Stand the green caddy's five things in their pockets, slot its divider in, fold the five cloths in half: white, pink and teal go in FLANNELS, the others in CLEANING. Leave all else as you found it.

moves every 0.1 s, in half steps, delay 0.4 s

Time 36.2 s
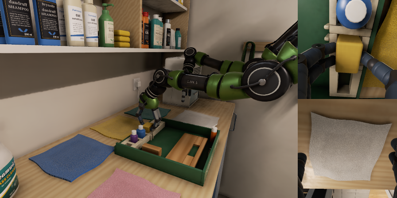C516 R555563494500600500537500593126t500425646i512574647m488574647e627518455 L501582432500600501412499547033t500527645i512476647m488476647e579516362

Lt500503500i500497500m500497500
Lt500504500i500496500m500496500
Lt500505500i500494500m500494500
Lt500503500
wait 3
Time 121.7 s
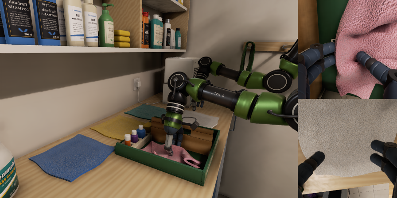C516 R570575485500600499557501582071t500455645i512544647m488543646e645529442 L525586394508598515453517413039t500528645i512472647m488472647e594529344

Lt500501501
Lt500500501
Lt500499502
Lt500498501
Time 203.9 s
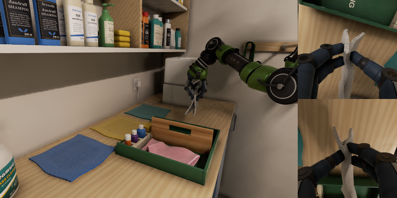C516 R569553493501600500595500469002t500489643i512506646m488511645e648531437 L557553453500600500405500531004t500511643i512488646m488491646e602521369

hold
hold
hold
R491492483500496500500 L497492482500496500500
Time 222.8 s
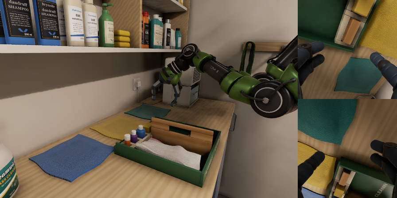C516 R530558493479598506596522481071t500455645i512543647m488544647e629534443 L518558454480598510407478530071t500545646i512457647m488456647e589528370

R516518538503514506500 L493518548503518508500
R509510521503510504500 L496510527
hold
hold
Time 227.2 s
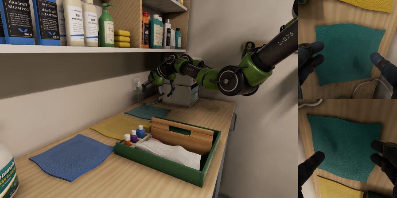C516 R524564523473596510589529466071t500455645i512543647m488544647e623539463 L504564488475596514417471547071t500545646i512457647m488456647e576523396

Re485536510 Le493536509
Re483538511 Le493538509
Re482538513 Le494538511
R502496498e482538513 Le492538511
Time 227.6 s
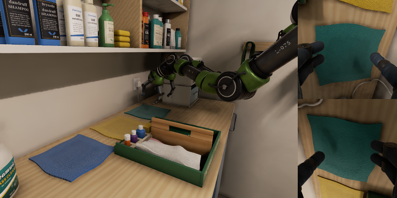C516 R524564523473596510589529466071t500455645i512543647m488544647e622544464 L504564488475596514417471547071t500545646i512457647m488456647e575529397

Re482538513 Le492538511
Re480538513 Le492538511
Re480538513 Le492536513
Re480536513 Le492536513
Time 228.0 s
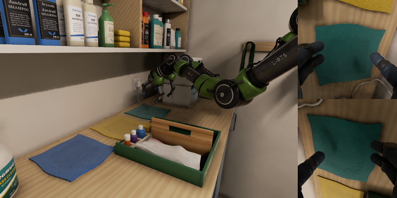C516 R524564523473596510589529466071t500455645i512543647m488544647e619551466 L504564488475596514417471547071t500545646i512457647m488456647e575536398

Re478536516 Le490534514
Re478536516 Le490534514
Re478536516 Le490534514
Re476534516 Le490534516
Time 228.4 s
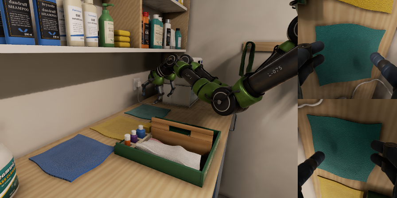C516 R524564523473596510589529466071t500455645i512543647m488544647e617558468 L504564488475596514417471547071t500545646i512457647m488456647e574542400

Re476534516 Le490532516
Re476532516 Le490532516
Re476532516 Le490530516
Re476530516 Le490530516
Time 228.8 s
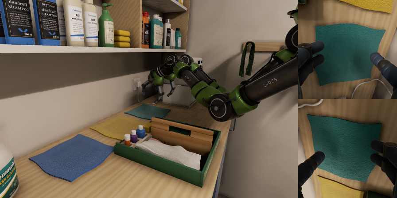C516 R524564523473596510589529466071t500455645i512543647m488544647e613564470 L504564488475596514417471547071t500545646i512457647m488456647e573549402

Re476530516 Le490530516
Re480526513 L502498498e490524514
R500500498e482520511 Le492520511
Re487516508 Le493514509
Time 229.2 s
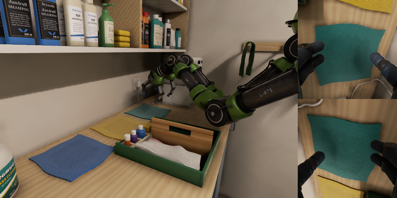C516 R524564523473596510589529466071t500455645i512543647m488544647e610570473 L504564488475596514417471547071t500545646i512457647m488456647e571555404

Re489512508 Le493512507
hold
Re493508505 Le497506505
hold
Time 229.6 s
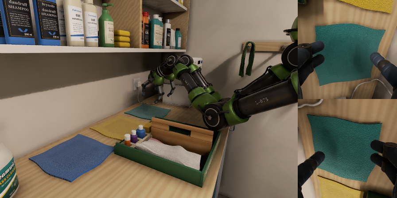C516 R524564524473596510589529466071t500455645i512543647m488544647e607574475 L504564488475596514417471547071t500545646i512457647m488456647e570559406

hold
hold
hold
R494506501500500498500 L492510501500500498500
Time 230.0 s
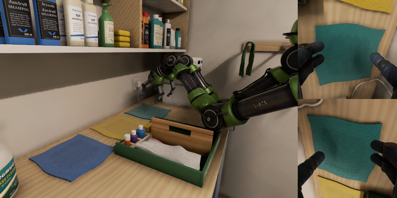C516 R524564523473596510589529466071t500455645i512543647m488544647e606575475 L504564488475596514417471547071t500545646i512457647m488456647e570560407

R487516506499500494500 L483520507497502494500
R478528512498500490500 L472532513494502491500
R470538517496502486500 L466538518494502489500
R466550518494502485500 L465548520492500485500
R465556520493504481500 L467554520491500483500
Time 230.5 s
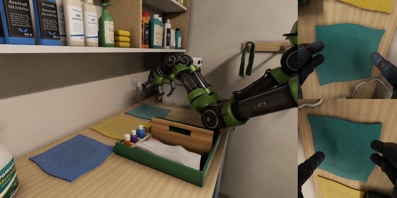C516 R524564524473596510590529466071t500455645i512543647m488544647e605575476 L503564488475596514416471547071t500545646i512457647m488456647e569559407

R468560517493504479500 L469560519489500480500
R472562517492504477500 L472564517488500478500
R480560511492502477500 L478562512491500479500
R485556506493502481500 L485556506491500483500
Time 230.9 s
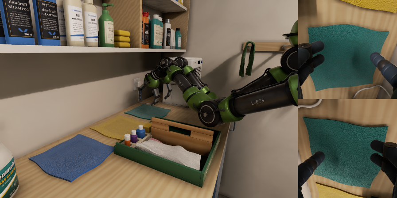C516 R518573527482598506591519464071t500455645i512543647m488544647e602571477 L497573492484598509415481549071t500545646i512457647m488456647e564552410

R490546504496502486500 L490546502494500487500
R496534501496502490500 L496532499496500490500
R500520500 L500520498
hold
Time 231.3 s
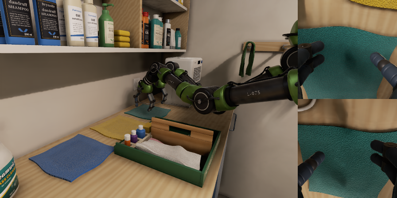C516 R514583530496600502592504462071t500455645i512543647m488544647e597566479 L493584495496600502413495550071t500545646i512457647m488456647e559540413

R500500498
hold
hold
hold
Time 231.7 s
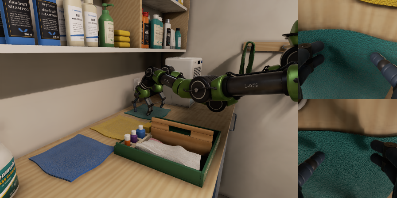C516 R513588530500600500592500461071t500455645i512543647m488544647e596565479 L492588495500600500413500550071t500545646i512457647m488456647e557533415

hold
L503496493
hold
L505496491
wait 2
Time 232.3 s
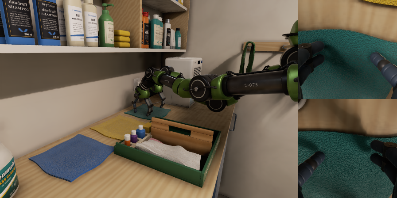C516 R513588531500600500592500461071t500455645i512543647m488544647e596565479 L492588495500600500413500550071t500545646i512457647m488456647e557533415

hold
hold
L503500495
R502500498
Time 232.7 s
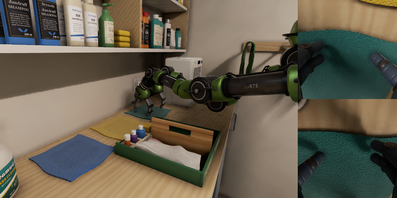C516 R513588531500600500592500461071t500455645i512543647m488544647e596565479 L493588495500600500413500550071t500545646i512457647m488456647e557535414

R502502498 L501502496
L501502496
R502502498 L501502496
R502502498 L503502495500502500500
R502504498 L503502495
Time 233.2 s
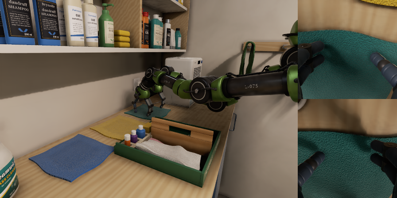C516 R513589531500600500592500461071t500455645i512543647m488544647e596565479 L493589495500600500413500550071t500545646i512457647m488456647e557535414

L503504495
R502504498 L503504495500500500500
hold
R501504496 L503502495
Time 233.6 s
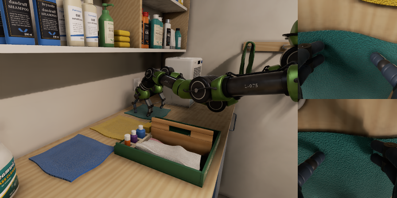C516 R513589531500600500592500461071t500455645i512543647m488544647e597565479 L493589495500600500414500550071t500545646i512457647m488456647e557534414

R501502496 L503502495
R501504496
L501504494
R502504498
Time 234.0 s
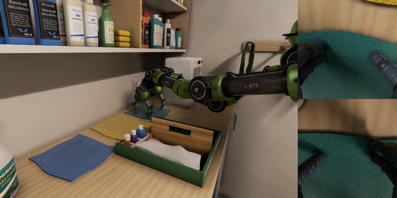C516 R513590531500600500592500461071t500455645i512543647m488544647e597565479 L493590495500600500414500550071t500545646i512457647m488456647e557534414

hold
R500498498 L503498495i500499500
Ri500501500 Li500499499
Lm500500499
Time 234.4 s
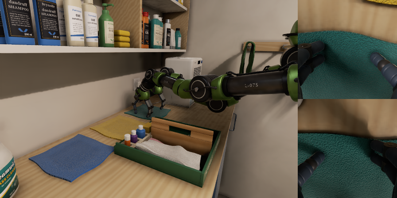C516 R513590531500600500592500461071t500455645i512543647m488544647e597566479 L493591495500600500414500550071t500545646i512457647m488456647e557533414

hold
Li500499500
hold
Rt500505501i500495500m500495500 Lt500495500i500505501m500505501
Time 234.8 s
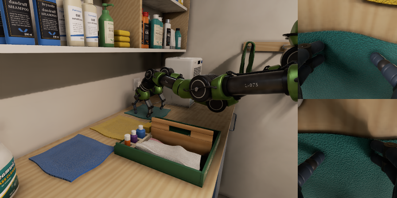C516 R513590531500600500592500461071t500455645i512544647m488544647e597565479 L493591495500600500414500550071t500545646i512456646m488456647e557533415

R502500498t500505500 L501500494
R502502498t500505500 L501502494i500505500m500505500
R502504498t500505500i500495500m500495500 L501504494t500495500i500505500m500505500
Rt500505500i500495500m500495500 Lt500495500i500505500m500505500
Rt500505500i500495500m500495500 Lt500495500i500505500m500505500
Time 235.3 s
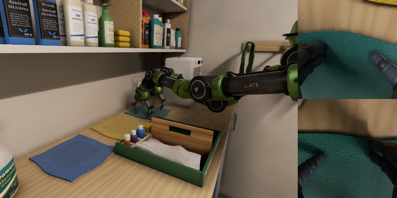C516 R513590531500600500592500461065t500459646i512541647m488541647e597565479 L493591495500600500414500550065t500542646i512459647m488459647e557533415

Rt500505500i500495500m500495500 Lt500495500i500505500m500505500
R500504498t500505500i500495500m500495500 L501504496t500495500i500505500m500505500
Rt500505500i500495500m500495500 Lt500495500i500505500m500505500
Rt500505500i500495500m500495500 Lt500495500i500505500m500505500
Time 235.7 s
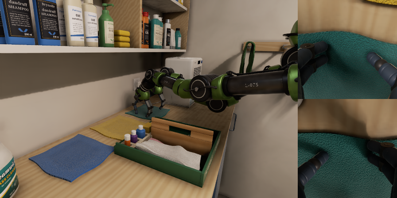C516 R513591531500600500592500461058t500463646i512537647m488538647e597566479 L493591495500600500414500550058t500538646i512463647m488463647e557533415

Rt500505500i500495500m500495500 Lt500495500i500505500m500505500
R502506498t500505500i500495500m500495500 Lt500495500i500505500m500505500
Rt500505500i500494500m500495500 Lt500495500i500505500m500505500
R502504498t500506500i500494500m500495500 L503506493t500495500i500505500m500505500
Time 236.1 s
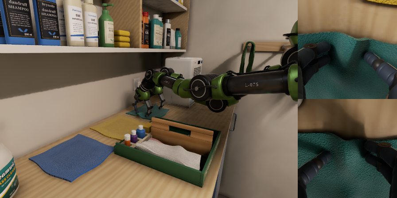C516 R513591530500600500592500461050t500467646i512533647m488534647e597565479 L493591495500600500414500550050t500534646i512467647m488467647e557533415

Ri500494500m500495500 Lt500495500i500505500m500505500
Rt500506500i500494500m500495500 Lt500495500i500505500m500505500
Rt500506500i500494500m500495500 L501504496t500495500i500505500m500505500
Rt500506500i500494500m500495500 Lt500495500i500505500m500505500
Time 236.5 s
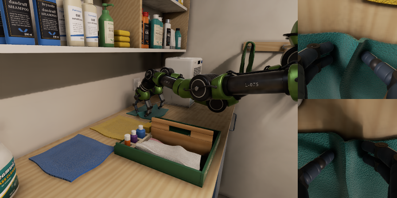C516 R513591530500600500592500461041t500471646i512528647m488530647e597566479 L493591495500600500414500550041t500530646i512472647m488471647e557533415

Rt500506500i500494500m500495500 Lt500495500i500505500m500505500
Rt500506499i500494499m500495500 L501506494t500495500i500505500m500505500
Rt500506499i500494499m500495500 Lt500495500i500505500m500505500
Rt500506500i500494500 Lt500495500i500505500m500505500
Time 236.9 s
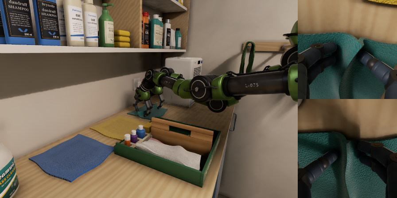C516 R513591530500600500592500461029t500477646i512523647m488525646e597566479 L493591495500600500414500550032t500525646i512477647m488476647e557533415

Ri500495500m500496500 Lt500494500i500505500m500505500
Rt500505500i500495500m500496500 L503504493t500495500i500505500m500505500
R502506500t500504499i500494499m500496500 Lt500494500i500505500m500505500
Rt500501499i500494499m500495500 L503506493t500494500i500505500m500506500
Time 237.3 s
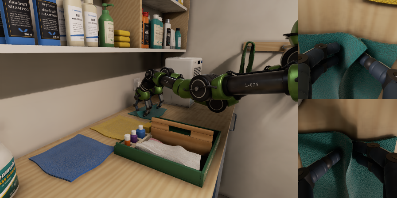C516 R513591530500600500592500461018t500483645i512517647m488520646e597566479 L493591495500600500414500550022t500520646i512482646m488481647e557533415

Ri500494500 Lt500498500i500505500m500506500
R502504498i500495500m500494500 Li500506499m500506499
Ri500495500m500499500 Lt500500499i500506500m500507499
Rt500501500i500494500 Li500506500m500507499
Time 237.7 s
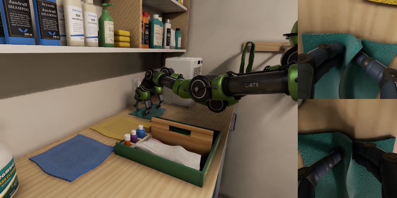C516 R513591530500600500592500461014t500484646i512512646m488518647e597566479 L493590495500600500414500550013t500516646i512486647m488485647e557533414

R500506500i500494500m500500499 Li500505500m500507499
Ri500493499 Li500507499m500502499
Ri500492499 L499506496i500507499
Rt500505498i500495497m500496499 Li500507499
